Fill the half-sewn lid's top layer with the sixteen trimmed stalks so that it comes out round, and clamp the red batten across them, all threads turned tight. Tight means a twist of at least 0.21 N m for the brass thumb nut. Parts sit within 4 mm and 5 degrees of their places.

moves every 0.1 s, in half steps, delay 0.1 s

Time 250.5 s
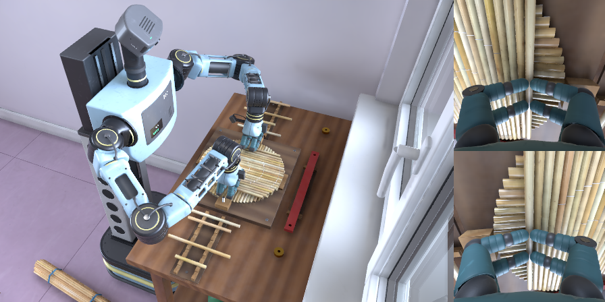C543 R506754476507598517537482591001t519492609i519509609m481509609r481492608e450715413 L524754522494598484537518591001t519508609i519491609m481491609r481508609e517717605

Rt500496500r500496500 Lr500504500
Rr500497500
hold
hold
L499498499
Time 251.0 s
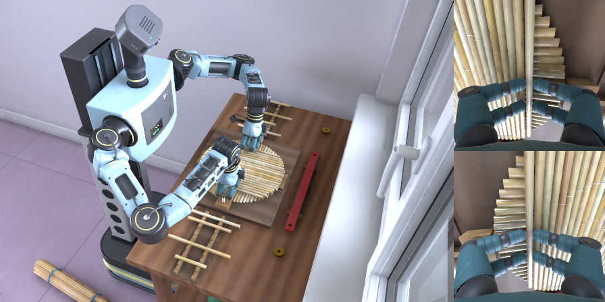C543 R506754476507598517537482591008t519488609i519512609m481512609r481488608e450715413 L524754522494598484537518591008t519512609i519488609m481488609r481512609e517717605

R497494500 L499492501
R497486497 L499484501
R496472496 L500472506
R493456490 L502458511
R486438472499500501500 L509440530
R475430449496500501500 L519428553504500499500
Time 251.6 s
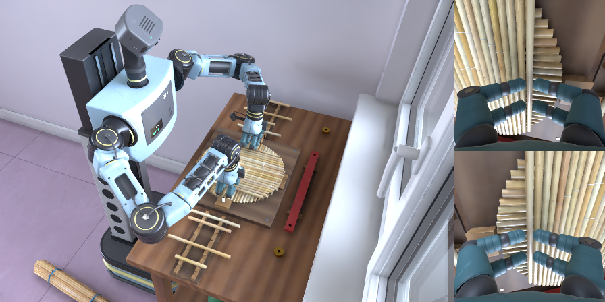C543 R506750475507598517537482591009t519488609i519512609m481512609r481488608e450714412 L525751523494598483537518591008t519512609i519488609m481487609r481512609e517716605

R460442417493500504500r500499500 L530440586506500497500
R447462391490500504500 L539462614510500496500
R441482373488500505500 L545482632512500495500
R437492365487500506500 L547494641514500495500
R434498362487500506500 L550498644514500495500
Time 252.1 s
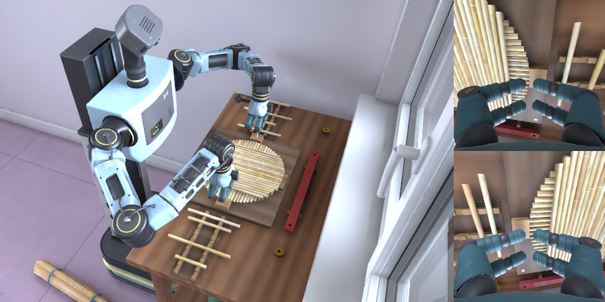C543 R499741460506599513537486592009t519488609i519513609m481512609r481487608e440709406 L530741538495599487537514592008t519512609i519488609m481487609r481512609e513710615

R434498360485500508500 L550498644514500495500
R433500361485500508500 L550498647514500495500
R434502362485498508500 L549502642514500495500
R443518381488498505500 L541518625514500495500
R455534406490500504500 L534534599512500495500
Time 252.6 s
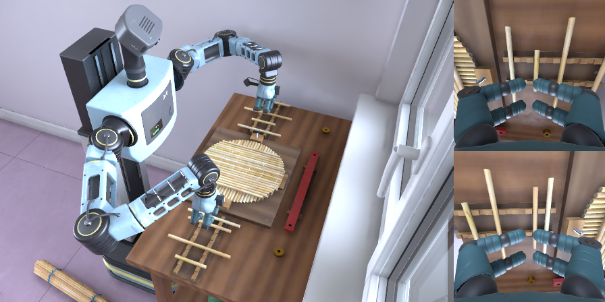C543 R487741434502600505538495592009t519488609i519513609m481512609r481487608e419705400 L540741565498600495537506593008t519512609i519488609m481487609r481512609e500703630

R469544439 L521544565
R482542465494500503500 L511542536
R491528484 L504530516
hold
hold
